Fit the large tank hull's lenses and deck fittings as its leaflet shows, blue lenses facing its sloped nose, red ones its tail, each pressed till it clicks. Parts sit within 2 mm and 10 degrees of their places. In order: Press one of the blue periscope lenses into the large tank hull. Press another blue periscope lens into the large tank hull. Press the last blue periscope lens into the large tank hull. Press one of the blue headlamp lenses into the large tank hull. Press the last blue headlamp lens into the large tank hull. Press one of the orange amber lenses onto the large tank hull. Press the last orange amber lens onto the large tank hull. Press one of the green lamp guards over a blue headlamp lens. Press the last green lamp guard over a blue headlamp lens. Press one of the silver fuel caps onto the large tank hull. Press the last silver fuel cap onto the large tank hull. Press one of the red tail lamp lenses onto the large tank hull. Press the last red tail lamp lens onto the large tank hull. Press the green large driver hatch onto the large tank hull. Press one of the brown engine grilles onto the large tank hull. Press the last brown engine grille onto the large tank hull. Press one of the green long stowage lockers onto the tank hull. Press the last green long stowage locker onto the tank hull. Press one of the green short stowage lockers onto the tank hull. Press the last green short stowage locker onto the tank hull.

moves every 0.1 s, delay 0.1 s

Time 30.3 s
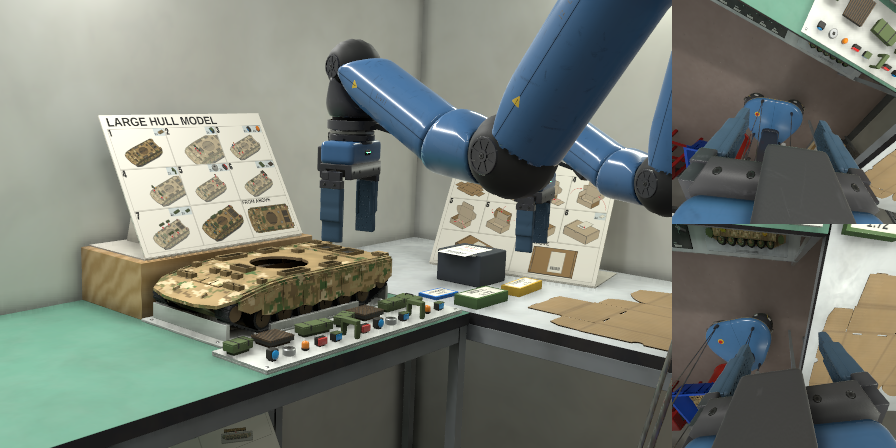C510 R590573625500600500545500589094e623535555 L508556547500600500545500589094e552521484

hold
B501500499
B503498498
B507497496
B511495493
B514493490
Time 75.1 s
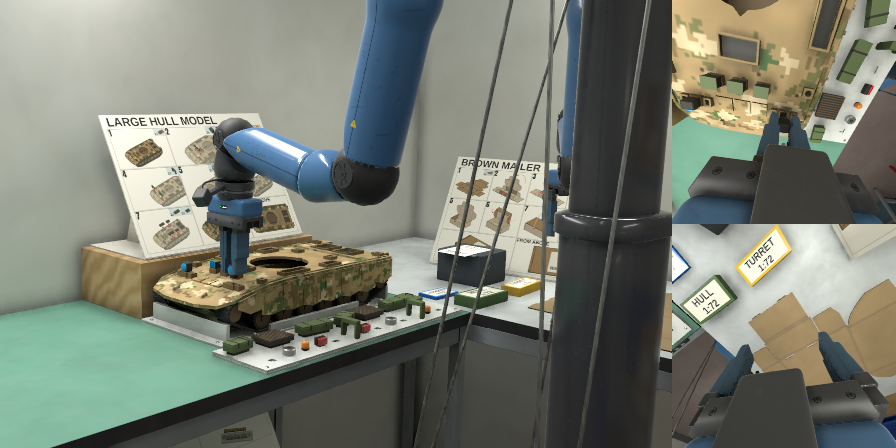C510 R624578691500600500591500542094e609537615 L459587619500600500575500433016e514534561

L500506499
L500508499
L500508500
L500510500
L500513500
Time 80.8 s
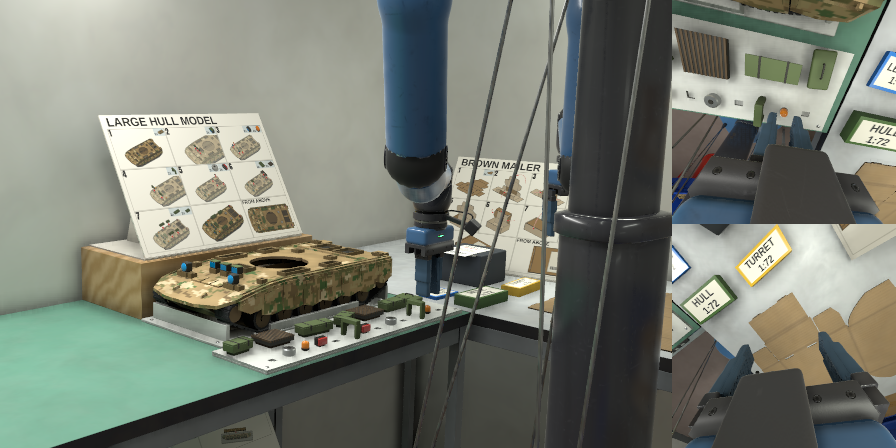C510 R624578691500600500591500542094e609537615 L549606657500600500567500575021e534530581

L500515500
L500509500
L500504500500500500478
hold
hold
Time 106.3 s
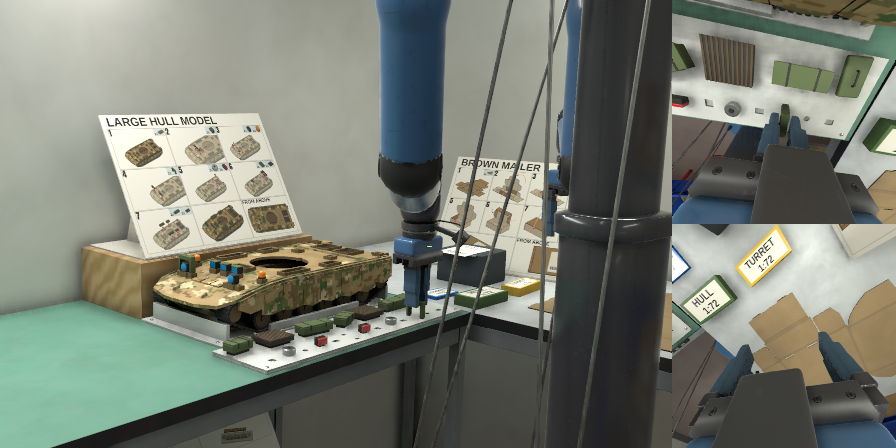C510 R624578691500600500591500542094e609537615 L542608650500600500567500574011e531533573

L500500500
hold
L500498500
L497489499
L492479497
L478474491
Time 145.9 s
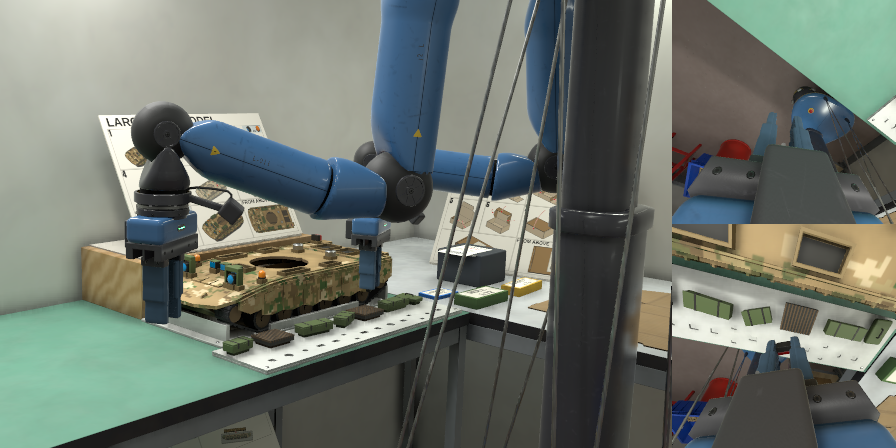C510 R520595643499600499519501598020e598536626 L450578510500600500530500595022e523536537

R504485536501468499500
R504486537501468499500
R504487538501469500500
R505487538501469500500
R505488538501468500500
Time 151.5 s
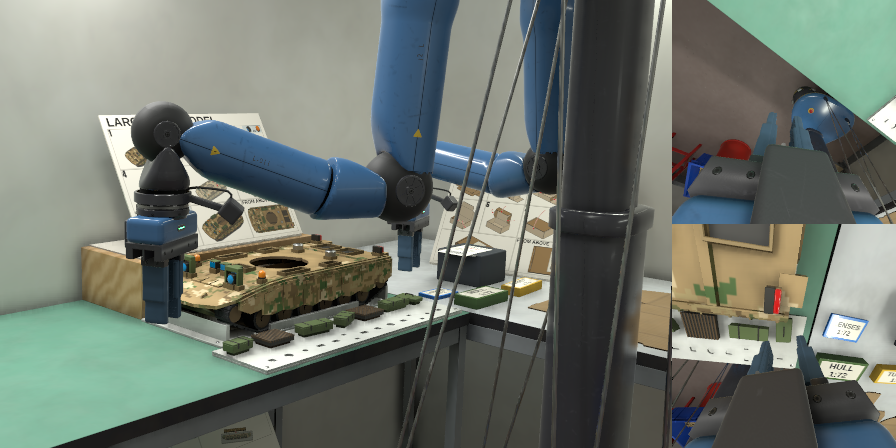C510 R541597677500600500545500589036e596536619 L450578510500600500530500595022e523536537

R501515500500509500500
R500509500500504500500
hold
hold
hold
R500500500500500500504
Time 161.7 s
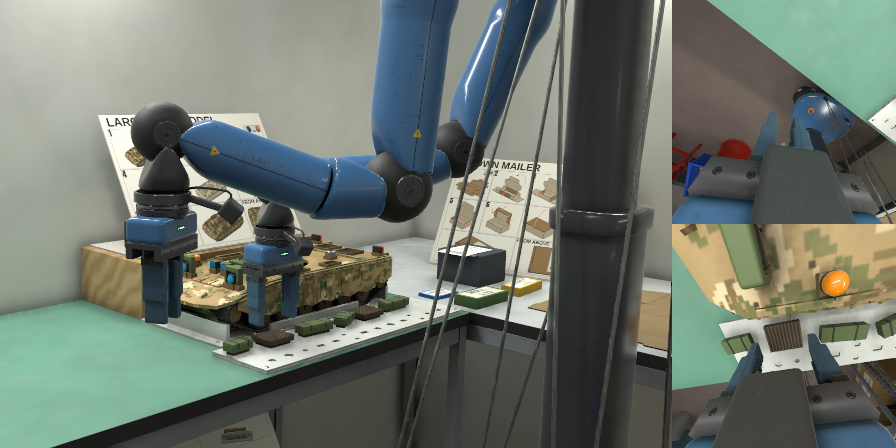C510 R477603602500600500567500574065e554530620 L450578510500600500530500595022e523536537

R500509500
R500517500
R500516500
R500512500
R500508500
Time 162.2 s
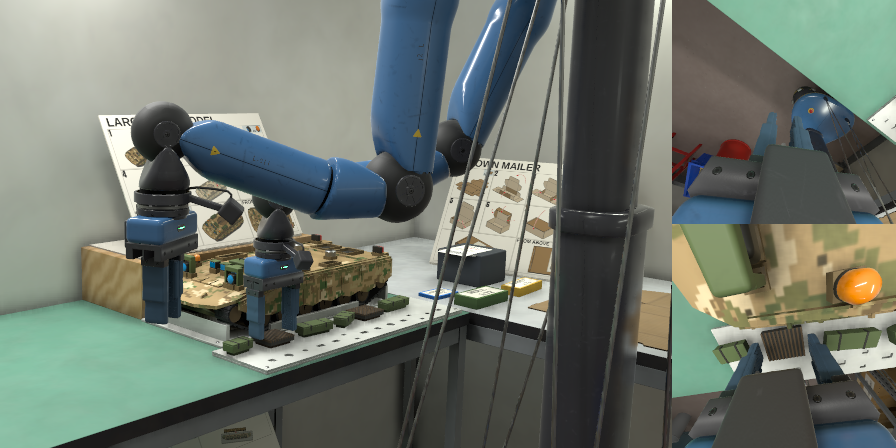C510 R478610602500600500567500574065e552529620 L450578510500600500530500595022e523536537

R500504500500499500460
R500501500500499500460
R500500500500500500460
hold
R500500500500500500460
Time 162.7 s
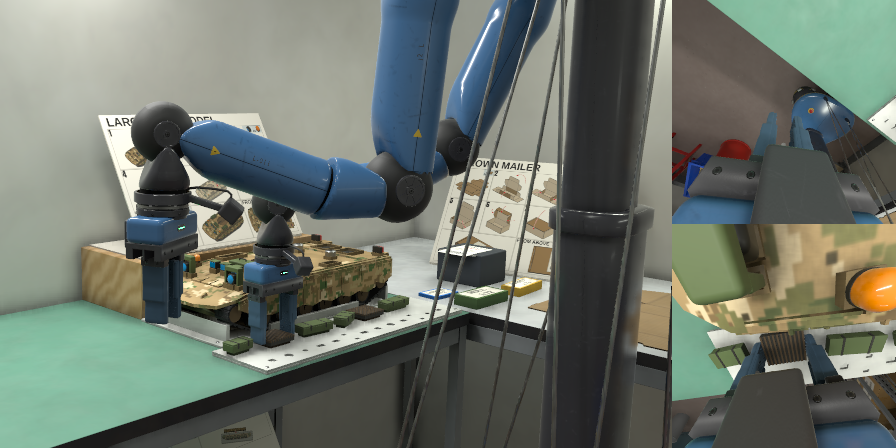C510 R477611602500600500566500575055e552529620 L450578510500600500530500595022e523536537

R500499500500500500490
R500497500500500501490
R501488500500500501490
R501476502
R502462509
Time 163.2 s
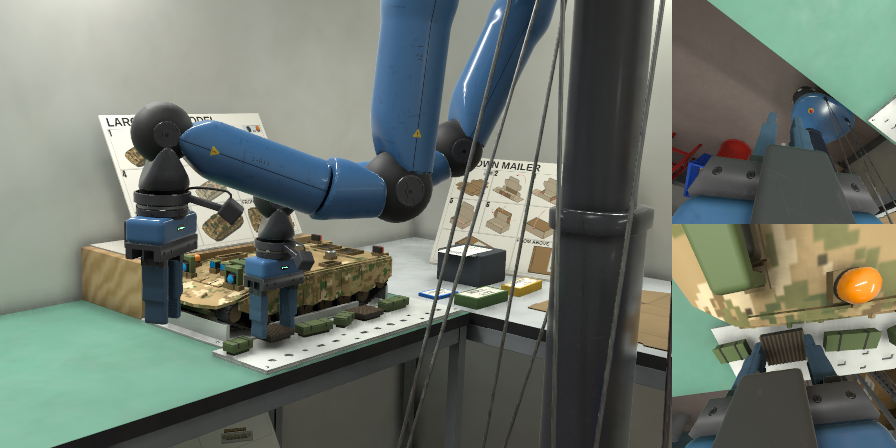C510 R478607602499600500566501575054e553529620 L450578510500600500530500595022e523536537

R504454517
R506456528
R508463539
R509472546
R511479551
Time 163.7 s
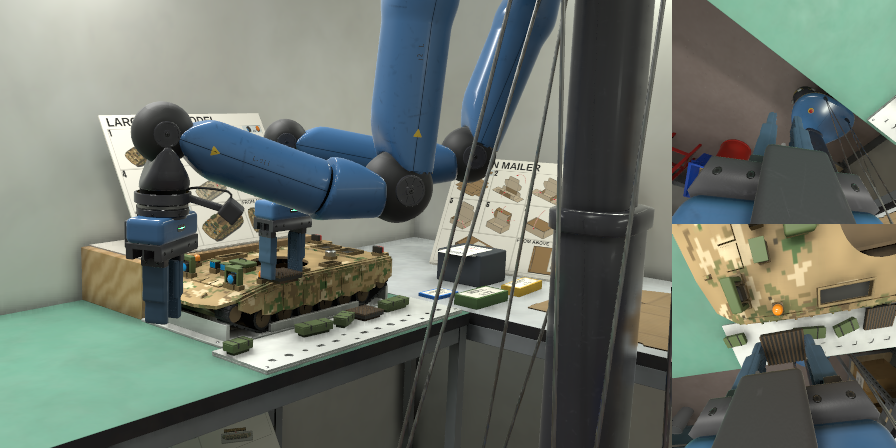C510 R480585616499600499566501575054e560532624 L450578510500600500530500595022e523536537

R511486554501500499500
R511492555
R511495556
R512497556
R512498556
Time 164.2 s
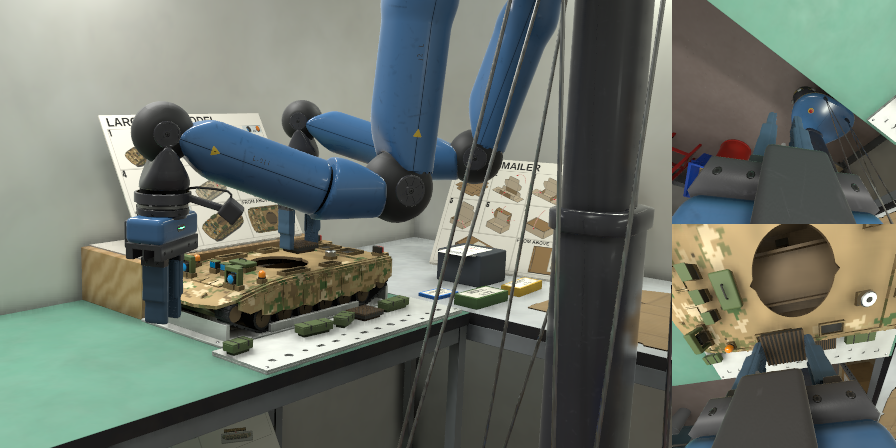C510 R487579649500600499566501575054e565534633 L450578510500600500530500595022e523536537

R512498556
R512499556
R511500556
R511502556
R511504554
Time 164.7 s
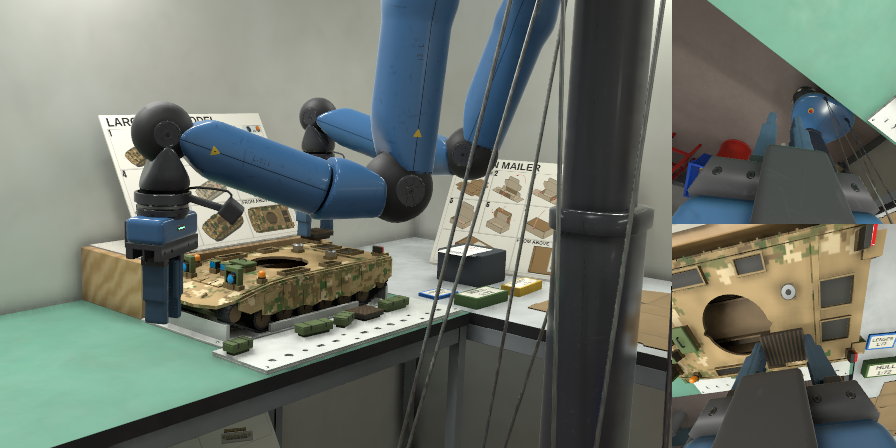C510 R494579680500600499566501575054e563532642 L450578510500600500530500595022e523536537

R510507549
R508509541
R506511526
R503511514
R501507505
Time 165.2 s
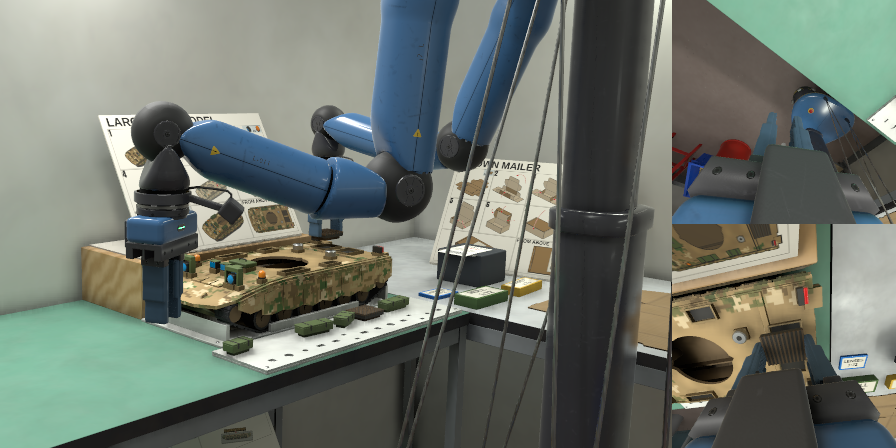C510 R498584699500600500566500575054e560530649 L450578510500600500530500595022e523536537

hold
hold
R500503500
R500506500
R500507500
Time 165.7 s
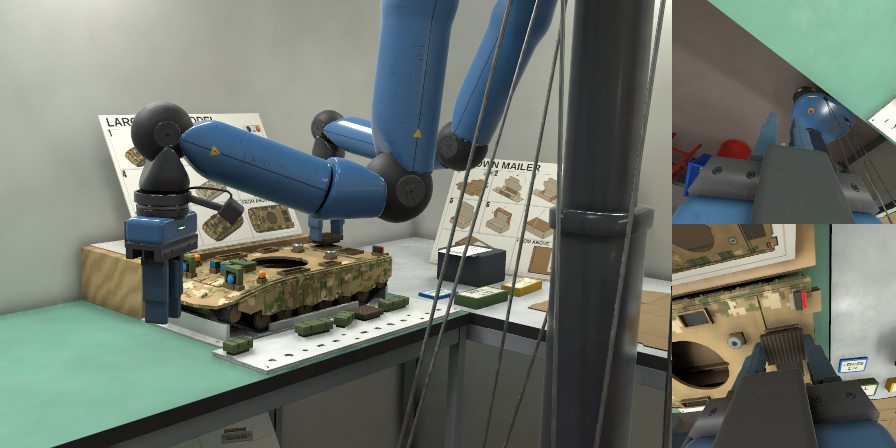C510 R498585699500600500566500575054e560530649 L450578510500600500530500595022e523536537

R501508499
R501511499
R500512500
R500511500
hold
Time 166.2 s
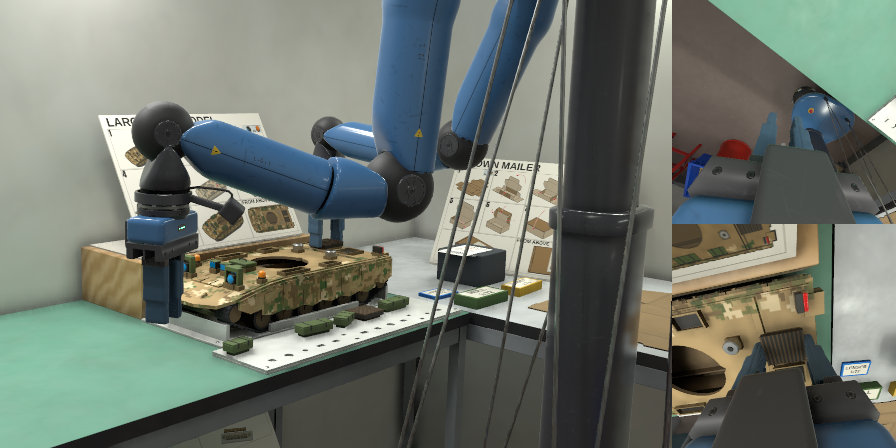C510 R498588699500600500566500575054e560529650 L450578510499600500530500595022e523536537

hold
hold
hold
hold
R500507500
R500504500
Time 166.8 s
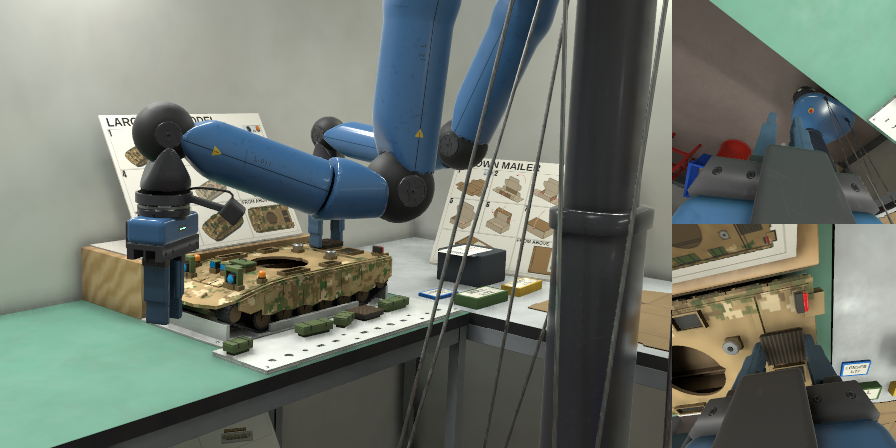C510 R498588699500600500566500575054e560530650 L450578510499600500530500595022e524537537

R500501500
R500499500
R500498500
hold
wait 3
R500500500
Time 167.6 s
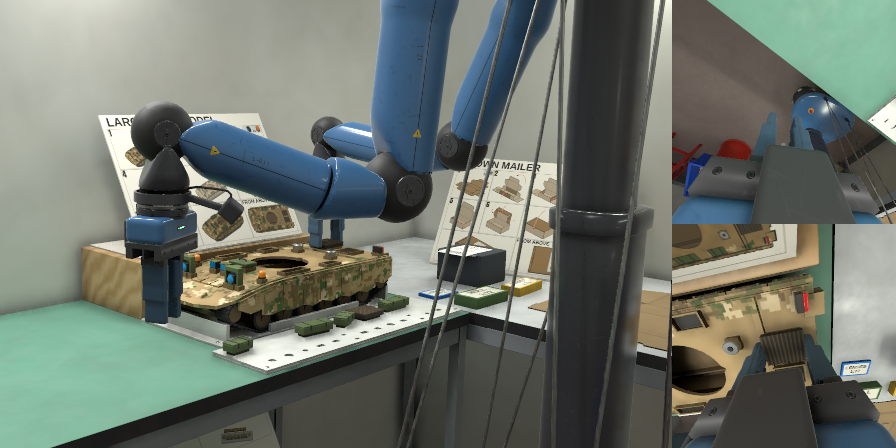C510 R498588699500600500566500575054e560530649 L450578510500600500530500595022e523537537

R500501500500500500511
hold
hold
hold
hold
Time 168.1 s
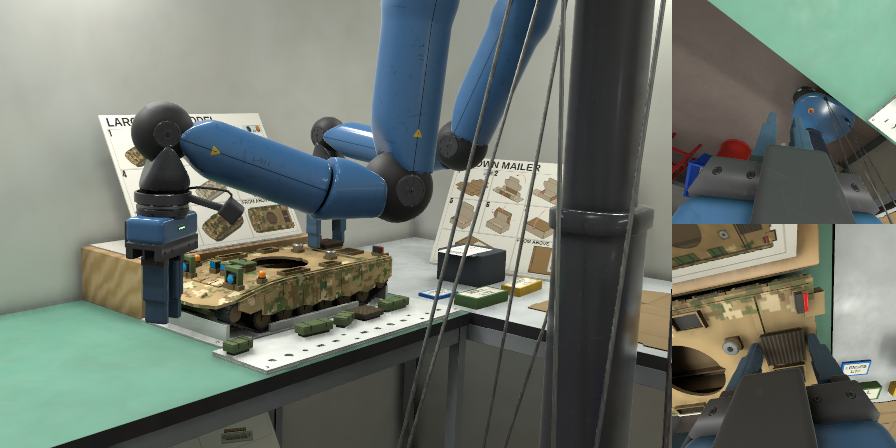C510 R498589699500600500566500575065e560530650 L450578510500600500530500595022e523536537

hold
hold
hold
R501489498
R502479494
R508481479
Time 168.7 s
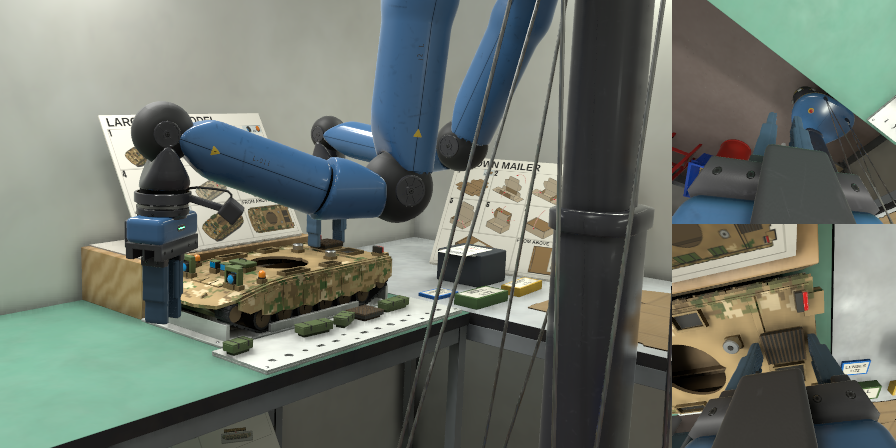C510 R498585698500600500567500575065e561530649 L450578510500600500530500595022e523536537

R515489461500500500496
R519498450
R521505446
R521510445
R521514446
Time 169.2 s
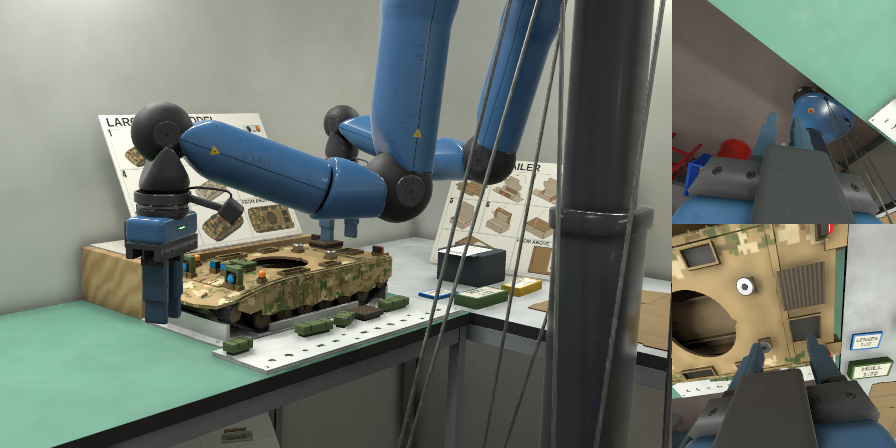C510 R507583675500600501567500575061e577536634 L450578510500600500530500595022e523536537

R520520448
R519525451
R515530461
R511533472
R506527484
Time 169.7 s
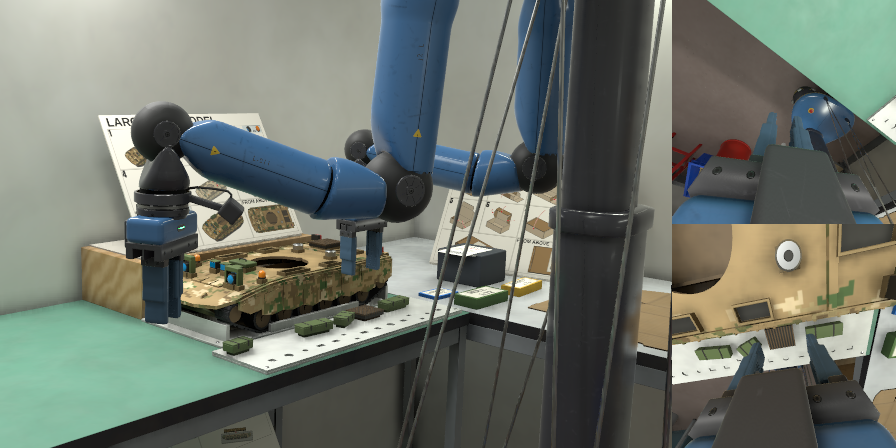C510 R516596650500600501567499575061e594536626 L450578510500600500530500595022e523536537

R502519493
R501510498
hold
R500500500
hold
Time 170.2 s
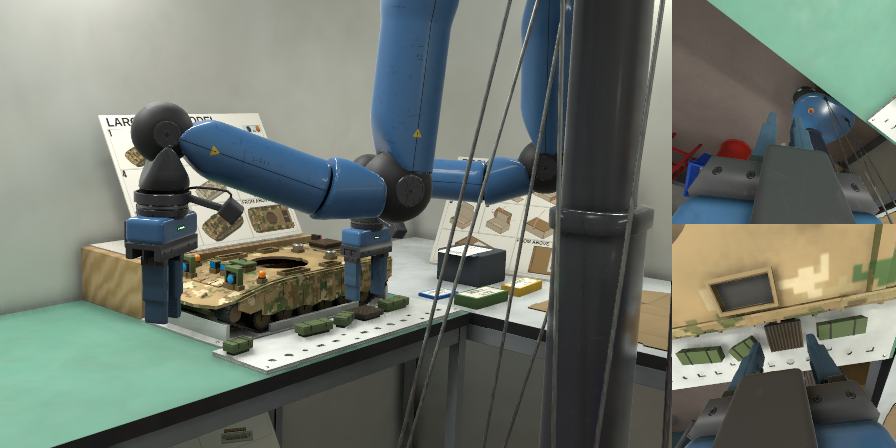C510 R518603647500600500567500575061e595536626 L450578510500600500530500595022e523536537

R500501500
R500509501
R500516501
R501516501
R500513500
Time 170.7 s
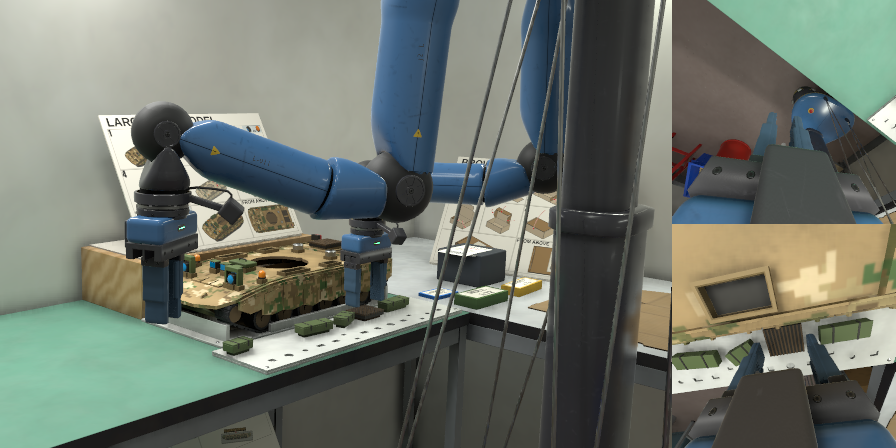C510 R518608647500600500566500575061e594536626 L450578510500600500530500595022e523536537

R500508500
R500503500500500500460
R500501500500500500460
R500500500500500500460
hold
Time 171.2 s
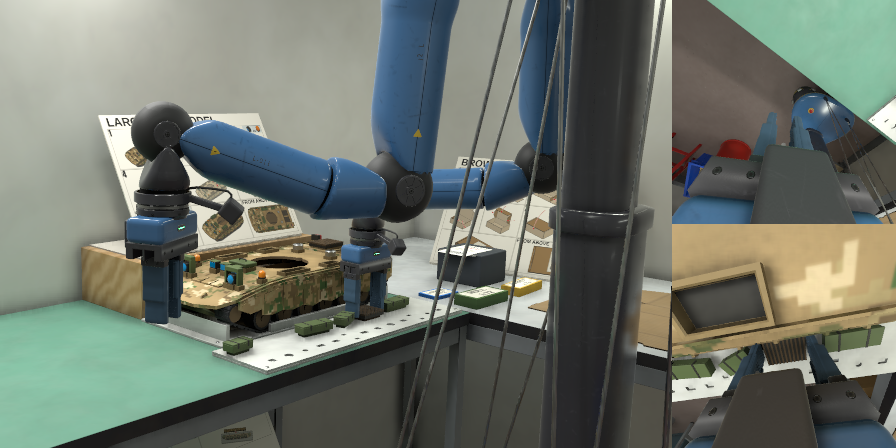C510 R518611647500600500567500575061e593536626 L450578510500600500530500595022e523536537

hold
R501500500500500500490
R501498500500500500490
R500486500500500500490
R499471502
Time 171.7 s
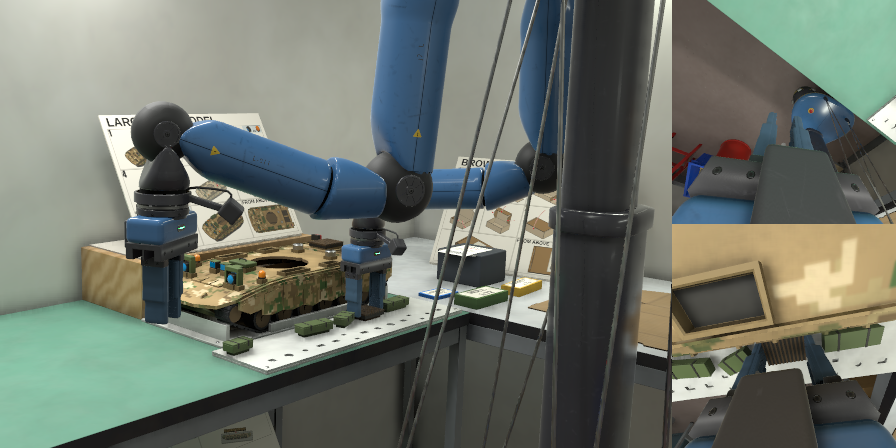C510 R518611647500600500566500575054e593536626 L450578510500600500530500595022e523536537

R498457509
R496449519
R493454533
R490464546
R489475554
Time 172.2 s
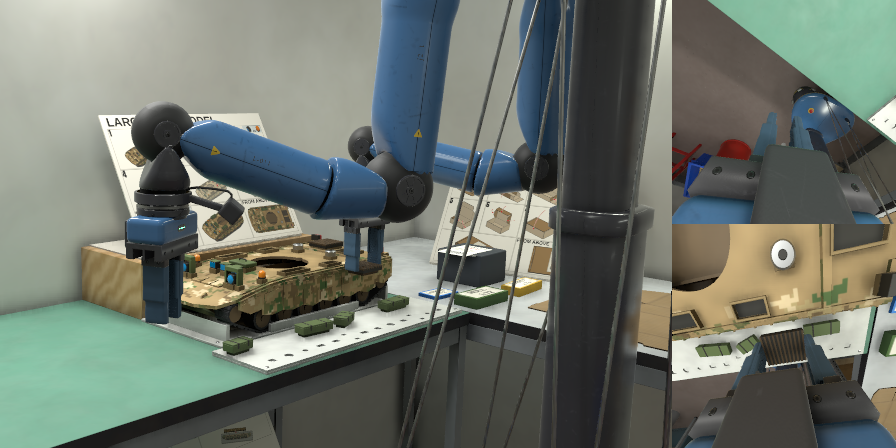C510 R516586658500600500566501575054e587537628 L450578510500600500530500595022e523536537

R488484558
R489493556
R490500548
R494507532
R497511516
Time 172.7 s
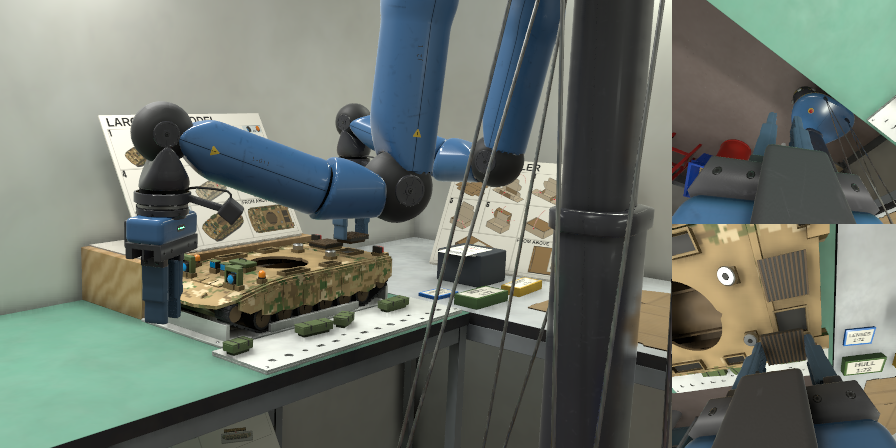C510 R510581686500600499567500575054e572535639 L450578510500600500530500595022e523536537

R499508506
hold
hold
hold
R500503500
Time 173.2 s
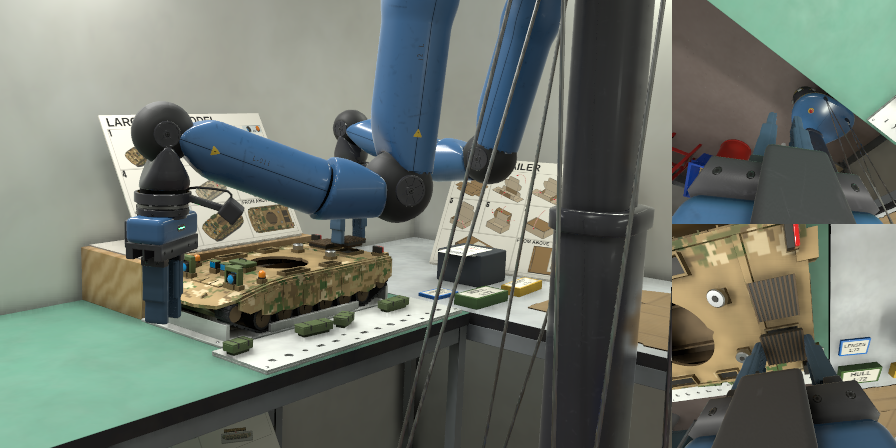C510 R509584689500600500567500575054e572534640 L450578510500600500530500595022e523536537

R499507500
R499508500
R500507500
R500510500
R500513500
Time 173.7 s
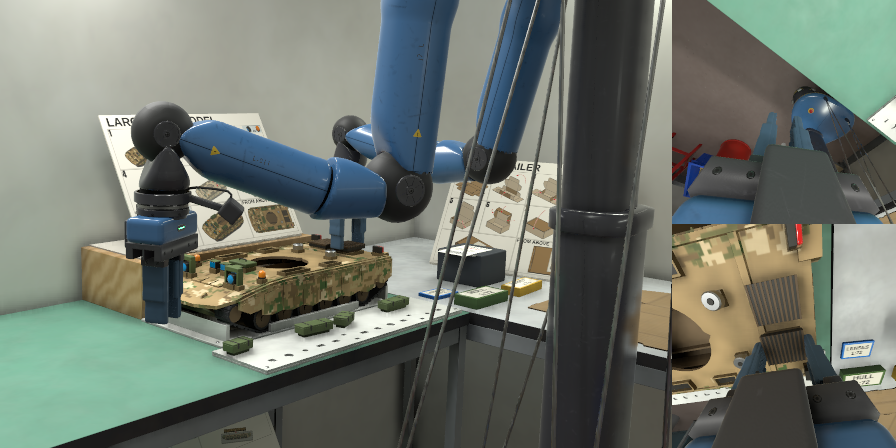C510 R509587689500600500567500575054e572534640 L450578510500600500530500595022e523536537

R500511500
hold
hold
R500508500
R500505500
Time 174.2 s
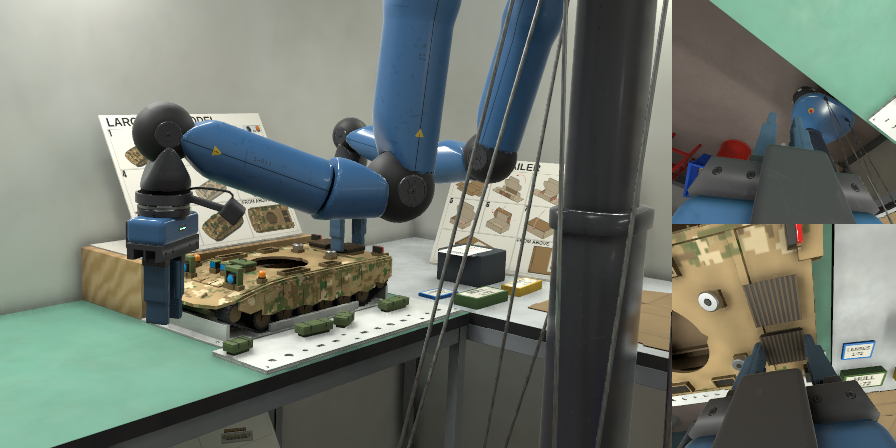C510 R509588689500600500567500575054e572534640 L450578510499600500530500595022e524536537

R500502500
R500499500
hold
hold
hold
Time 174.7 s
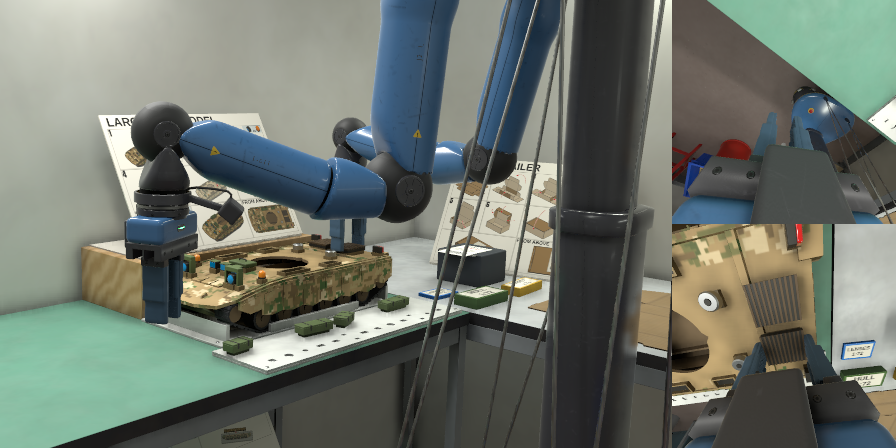C510 R509588689500600500567500575054e572535640 L450578510500600500530500595022e523537537

hold
hold
R500500500
R500501500500500500511
R500502500
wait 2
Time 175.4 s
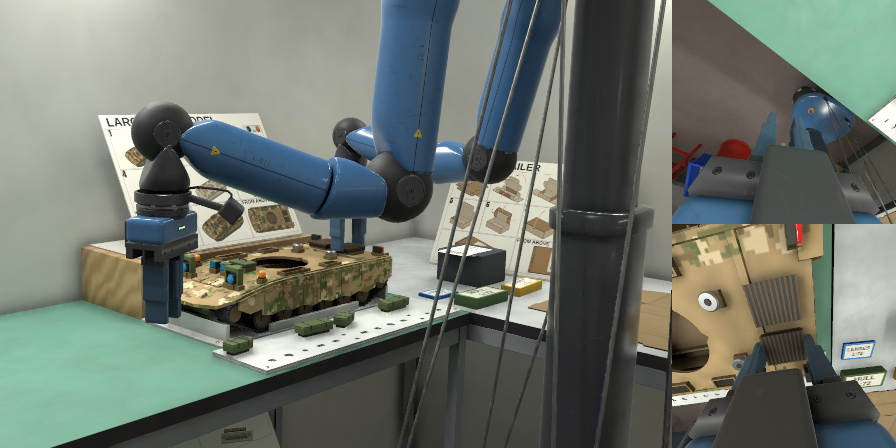C510 R509588689500600500567500575065e572534640 L450578510500600500530500595022e523536537

hold
hold
hold
R501488499
R503479496
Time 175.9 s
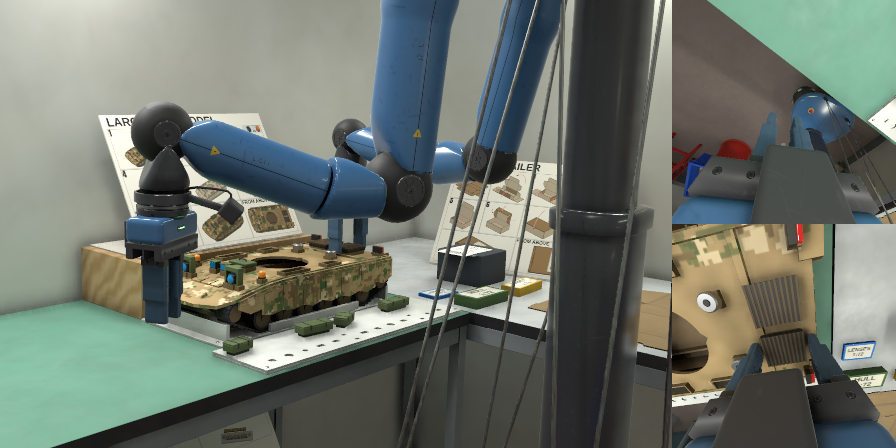C510 R509588689500600500567500575065e572534640 L450578510500600500530500595022e523536537

R512481486
R523489474500500500516
R531501466
R535511462
R534522463
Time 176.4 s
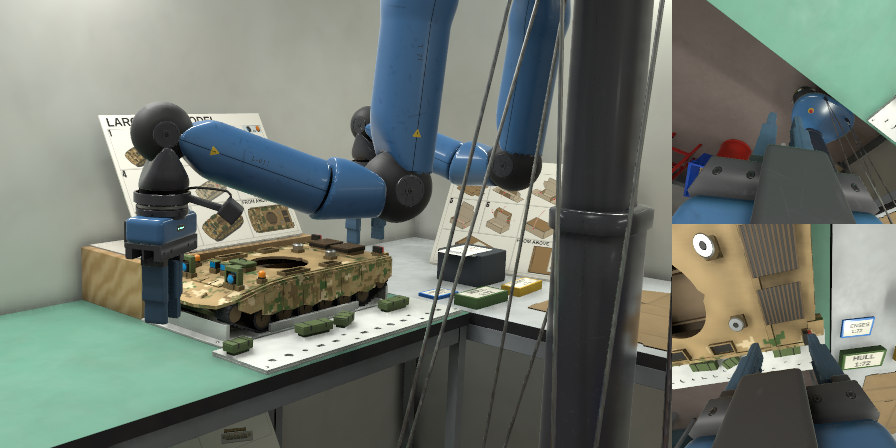C510 R522584674500600500567500575070e587537629 L450578510500600500530500595022e523536537

R530530468
R521535478
R512535487
R505528494
R502518498
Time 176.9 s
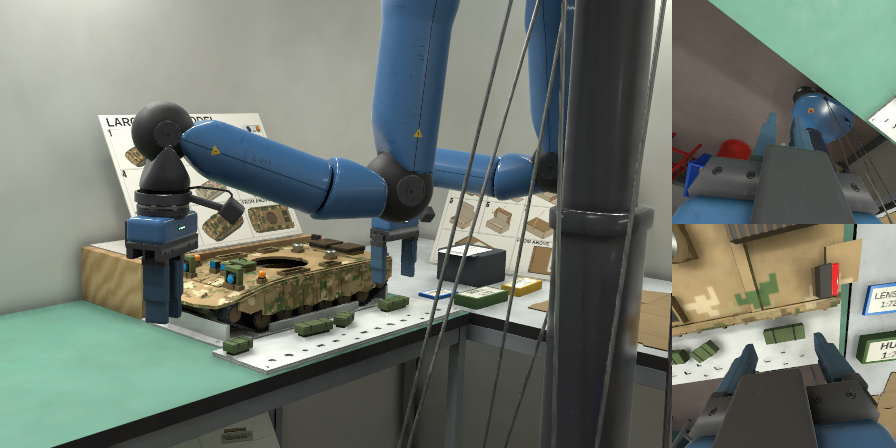C510 R532600663500600500567500575081e599536621 L450578510500600500530500595022e523536537

R500508499
R500502499
hold
hold
R501508501
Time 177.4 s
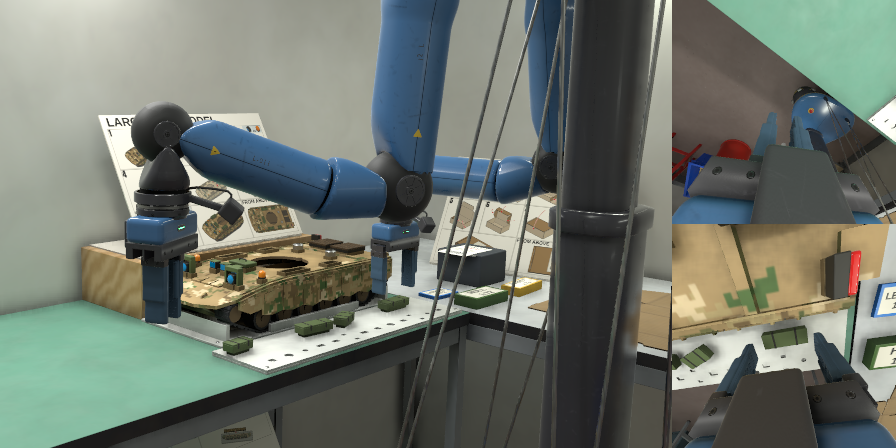C510 R532603663500600500567500575081e599536621 L450578510500600500530500595022e523536537

R501517501
R501517500
R500512500
R500507500
R500504500500500500460
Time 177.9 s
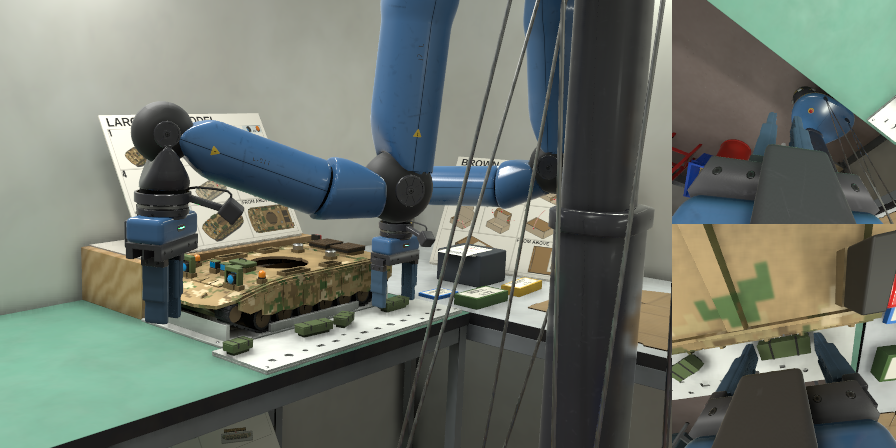C510 R532611663500600500567500575081e598536621 L450578510500600500530500595022e523536537

R500501500500500500460
R500500500500500501460
hold
R500500500500500500460
R500500500500500500490
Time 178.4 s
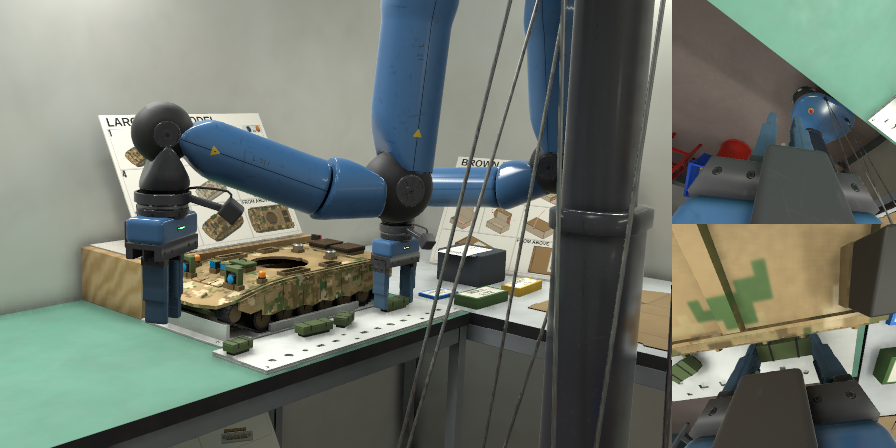C510 R532611663500600500567500575070e598536621 L450578510500600500530500595022e523536537

R500498500500500500490
R500487500500500500490
R497473500
R488461501
R477454502
R464457502
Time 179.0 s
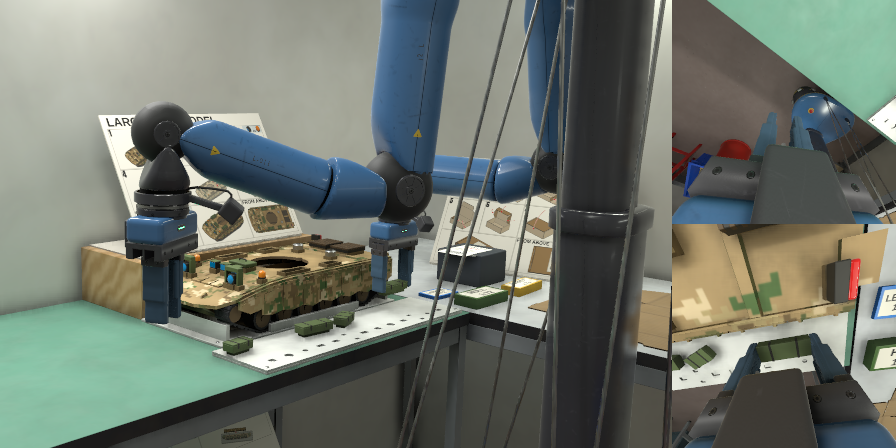C510 R530600663499600500567500575070e598536621 L450578510500600500530500595022e523536537

R454466503
R447475503
R444482503
R442487504
R442491504
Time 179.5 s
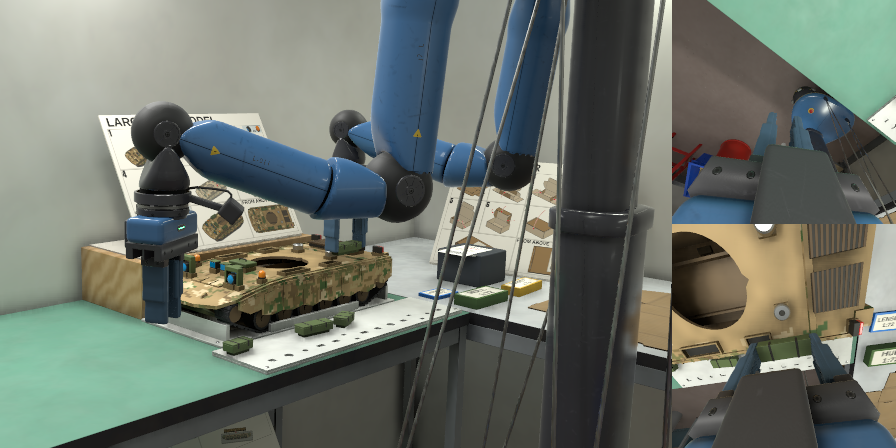C510 R501582665500600500567500575070e571535635 L450578510500600500530500595022e523536537

R442493503
R442495503
R441497504
R442500504
R448503503
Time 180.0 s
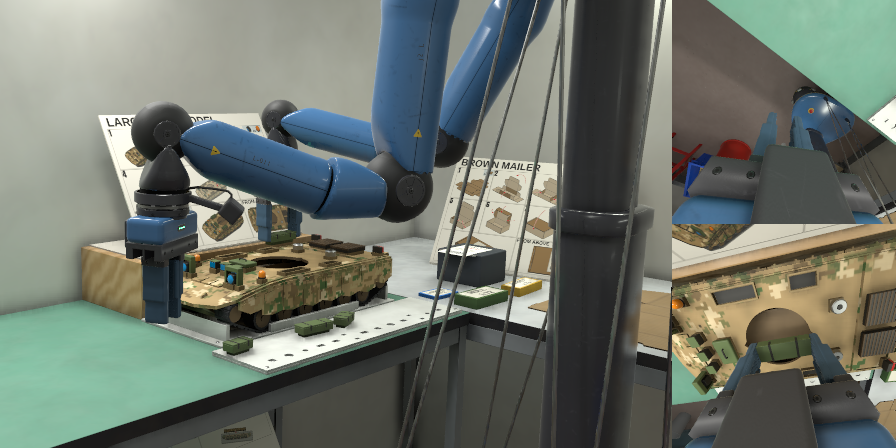C510 R472580667501600500567500575070e547526642 L450578510500600500530500595022e523536537

R456506502
R471510502
R486511502
R495507501
hold
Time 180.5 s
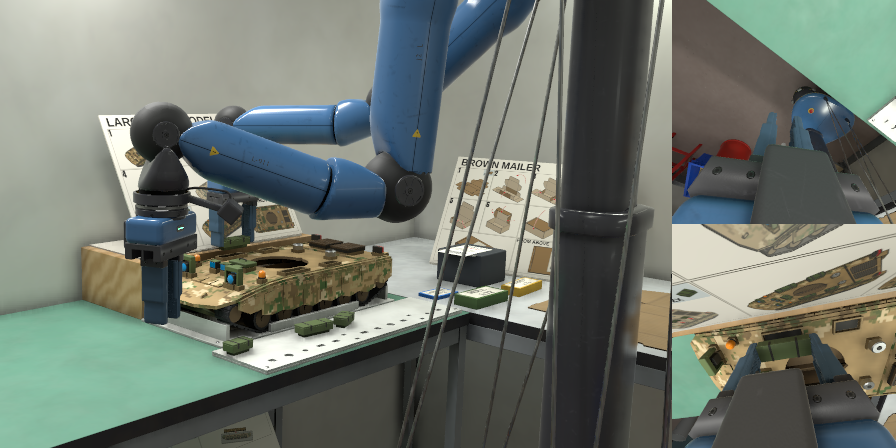C510 R451584668500600500567500575070e527511646 L450578510500600500530500595022e523536537

hold
hold
R501504500
R501508500
R500508500
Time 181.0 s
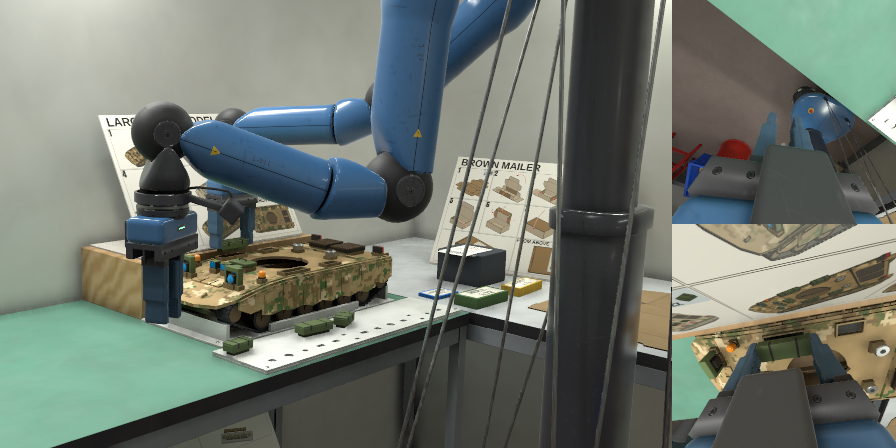C510 R451585668500600500567500575070e527511646 L450578510500600500530500595022e523536537

R500507501
R500510500
R500512500
R501512500
hold
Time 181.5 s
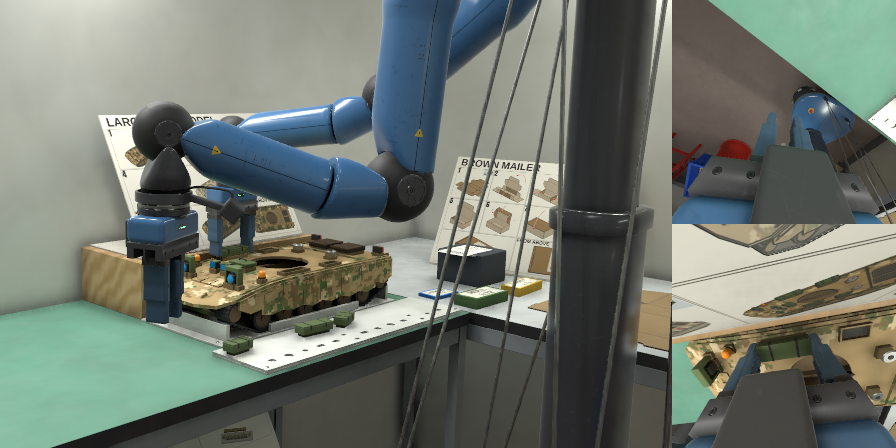C510 R451588668500600500567500575070e525509647 L450577510499600500530500595022e523536537

R501512500
hold
hold
R501508500
R501505500
